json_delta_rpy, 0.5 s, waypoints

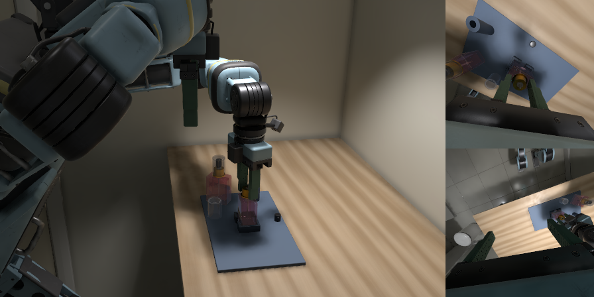R 393 -204 1156, 0 0 -100, 0 100 0, 110. L 511 6 898, 0 1 -100, 42 -91 -1, 35. Camera 407 -935 1379, 5 93 -38, 100 -5 0

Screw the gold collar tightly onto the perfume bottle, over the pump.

{"right": {"position": {"x": 0.0, "y": 0.0, "z": -0.1}}, "left": {"position": {"x": -0.4, "y": 0.1, "z": 1.0}, "rotation": {"roll": -0.5, "pitch": -0.3, "yaw": 67.0}}}
